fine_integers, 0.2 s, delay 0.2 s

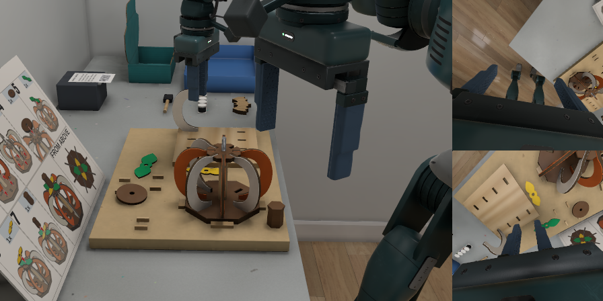R 351 -443 187, 1 1 -100, 78 62 1, 26. L 512 94 338, 0 0 -100, 0 -100 0, 110. Base. Camera 820 475 563, -45 -77 -44, -87 50 2
35101,-44275,18665,13663,28252,143,2646,51166,9360,33844,31408,2,-2,11000,0,0,0

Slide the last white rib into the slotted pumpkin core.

31355,-54484,17422,8850,30062,186,2646,51177,9356,33840,31415,2,1,11000,-13,4,-1
